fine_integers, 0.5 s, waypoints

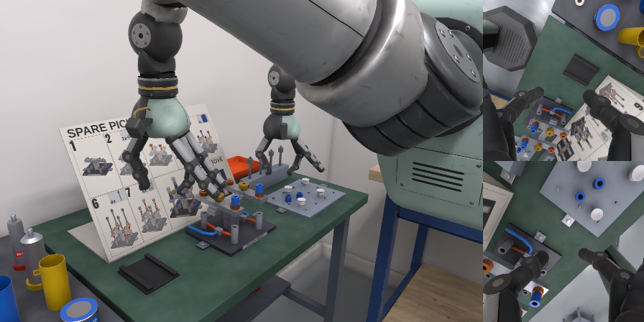R 464 -125 130, -1 0 -100, -75 -67 0, 37, tips 0 -28 144, 23 102 130, 0 27 147, -23 102 130. L 423 271 223, 1 0 -100, 90 44 1, 50, tips 0 35 145, 23 -99 133, 0 -33 147, -23 -96 135. Base. Camera -47 613 463, 62 -71 -33, -75 -66 2
46434,-12488,13016,28651,-12822,-97,3747,0,-2833,14439,2303,10183,12990,0,2684,14654,-2303,10173,13003,42298,27123,22278,16607,26590,145,4960,0,3460,14485,2303,-9871,13259,0,-3270,14666,-2303,-9562,13513,0,0,0

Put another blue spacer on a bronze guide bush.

47740,-19758,6261,27418,-15439,85,3761,0,-2789,14428,2303,10392,12862,0,2643,14676,-2303,10273,12903,42278,27090,22309,16607,26590,152,5037,0,3500,14489,2303,-10356,12789,0,-3324,14679,-2303,-9957,13156,1,-5,-3
